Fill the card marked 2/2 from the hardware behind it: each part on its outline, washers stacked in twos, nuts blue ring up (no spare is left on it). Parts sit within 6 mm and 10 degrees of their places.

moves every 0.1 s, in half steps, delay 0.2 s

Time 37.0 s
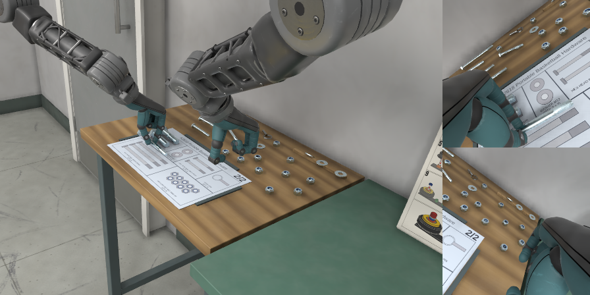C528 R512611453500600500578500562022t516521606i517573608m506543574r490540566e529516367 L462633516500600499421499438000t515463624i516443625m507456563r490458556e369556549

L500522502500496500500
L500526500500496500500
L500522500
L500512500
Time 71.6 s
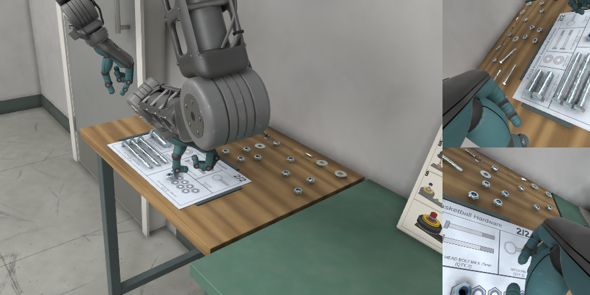C528 R498636479500600500595500531017t517525607i517569607m506544573r490541565e509556391 L434611544490600499401490493004t515467624i516439626m506456574r490460566e358504588

R610500478500474500500e569438469
R610500480500474500500e559440471
R608500480500474500500e552442473
R606500478500474500500e546442477
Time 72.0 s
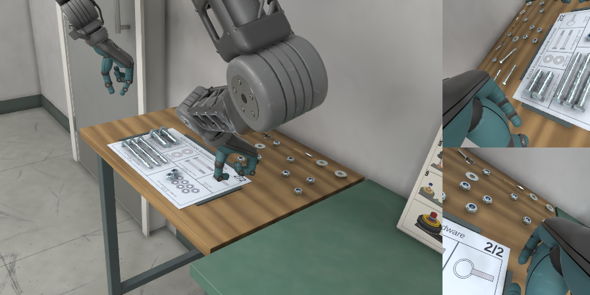C528 R525636474500600500586500552017t517525607i517569607m506544574r490540566e523543385 L434611544490600499401490493004t515467624i516439626m506456574r490460566e358504588

R604500478500474500500
R600500480502476500500
R582498484502480500500
R558498489500486500500
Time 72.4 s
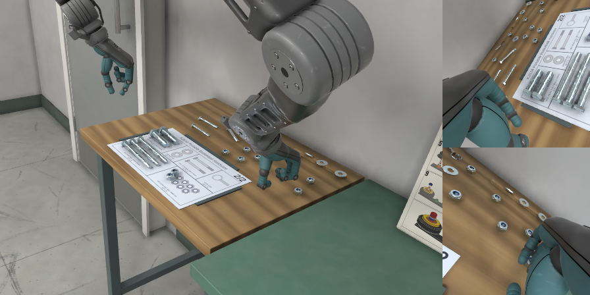C528 R544636470500600500576500566017t517525607i517569607m506544574r490540566e531532381 L434611544490600499401490493004t515467624i516439626m506456574r490460566e358504588

R530500495500492500500
hold
hold
hold
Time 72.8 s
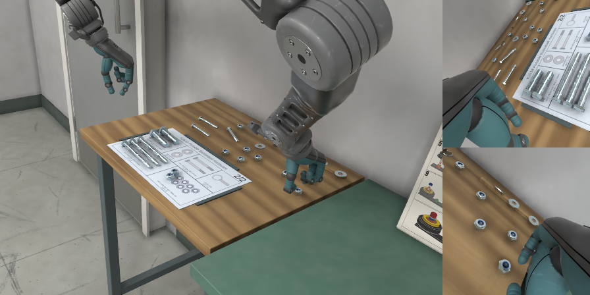C528 R552635468500600501571500571017t517525607i517569607m506544574r490540566e534529380 L434611544490600499401490493004t515467624i516439626m506456574r490460566e358504588

R502508510500508500500
R506516522500518500500
R506526526500524500500
R506534522500524500500
R504532512500514500500
